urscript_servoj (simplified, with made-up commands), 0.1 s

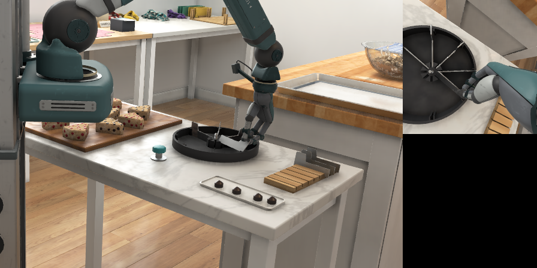R joints -18 49 93 38 -10, 528 158 56, -53 -28 -80, 71 37 -60, 0, tips 14 41 124, 24 53 124, 6 53 124. Torso joints 670. Base. Camera 57 -1306 534, 22 93 -30, 98 -20 8
servoj([-0.3073, 0.8585, 1.6182, 0.6635, -0.1799])
rq_move(255)
set_thumb([0.014, 0.041, 0.124])
set_index([0.024, 0.053, 0.124])
set_middle([0.006, 0.053, 0.124])
set_torso([0.670])
set_base([0.000, 0.000, 0.0000])

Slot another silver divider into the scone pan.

servoj([-0.3050, 0.8469, 1.6415, 0.6518, -0.2040])
set_thumb([0.016, 0.057, 0.118])
set_index([0.022, 0.047, 0.122])
set_middle([0.006, 0.046, 0.120])
set_base([0.000, 0.000, 0.0002])
